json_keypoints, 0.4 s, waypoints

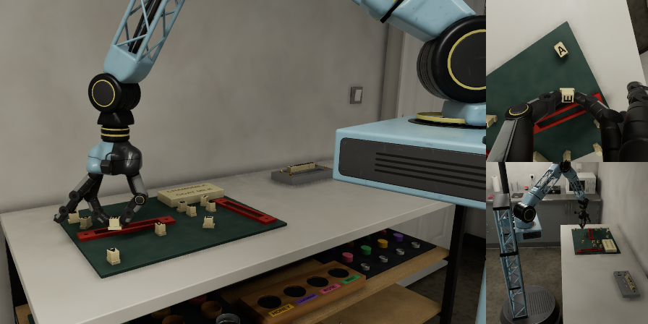R 664 318 81, 4 3 -100, 71 70 5, 18, tips 0 -21 175, 30 112 167, 0 21 178, -30 113 167. Base. Camera -106 765 395, 64 -74 -21, -75 -66 2
{"arm": {"points": [659.1, 313.9, 200.7, 650.4, 304.6, 79.9, 677.4, 331.0, 81.8], "thumb": [0.0, -20.5, 175.4], "index": [30.3, 111.7, 167.4], "middle": [0.0, 20.6, 177.6], "ring": [-30.3, 112.5, 166.6]}, "base": [0.0, 0.0, 0.000]}

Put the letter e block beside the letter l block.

{"arm": {"points": [666.4, 240.3, 217.2, 662.8, 236.4, 96.8, 680.7, 251.1, 98.0], "thumb": [0.0, -16.0, 173.7], "index": [30.3, 102.9, 172.4], "middle": [0.0, 13.5, 175.6], "ring": [-30.3, 101.0, 173.0]}}
